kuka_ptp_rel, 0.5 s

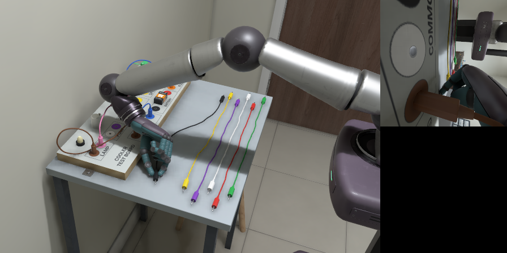R joints 2 81 12 38 16 114 148, 556 121 832, -27 71 -65, -94 -34 1, 0, tips 15 36 124, 16 58 125, 7 44 68, -9 40 59, -21 40 54. Torso joints 670. Base. Camera 288 787 1534, 22 -76 -61, -94 -32 7

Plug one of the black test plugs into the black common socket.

PTP_REL {A1 3.50, A2 -7.51, A3 8.65, A4 6.08, A5 -6.52, A6 0.25, A7 5.99}
GRIP(0.0)
SET_middle({middle_x 0.0, middle_y 0.1, middle_z -2.4})
SET_ring({ring_x -0.9, ring_y 0.9, ring_z -1.3})
SET_little({little_x -0.3, little_y 1.0, little_z -0.7})
